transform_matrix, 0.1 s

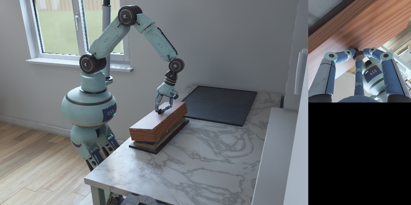R 418 -65 135, -32 -23 -92, -85 -36 39, 21, tips 0 -19 146, 16 7 145, -17 8 145. Base. Camera 984 -1292 700, -40 84 -36, 91 42 -4
matrix: 0.424 -0.846 -0.323 0.418 -0.902 -0.363 -0.233 -0.065 0.080 0.391 -0.917 0.135; gripper: 0.021; thumb: 0.000 -0.019 0.146; index: 0.016 0.007 0.145; middle: -0.017 0.008 0.145
base: 0.000 0.000 0.000

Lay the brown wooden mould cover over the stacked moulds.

matrix: 0.431 -0.843 -0.321 0.417 -0.899 -0.370 -0.236 -0.073 0.080 0.390 -0.917 0.136; gripper: 0.006; thumb: 0.000 0.003 0.134; index: -0.002 -0.004 0.133; middle: 0.004 -0.006 0.132
